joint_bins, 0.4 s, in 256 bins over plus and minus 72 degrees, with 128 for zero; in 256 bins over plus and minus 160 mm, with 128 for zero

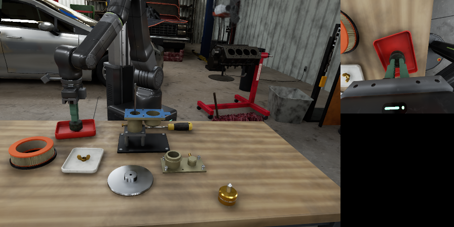R joints 77 30 97 0 53 57, 95 -433 62, 0 0 -100, -73 68 0, 11. Torso joints 385. Base. Camera 863 -846 439, -56 73 -39, 77 63 7

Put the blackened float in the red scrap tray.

128 130 128 128 126 128 69 128 128 128 128
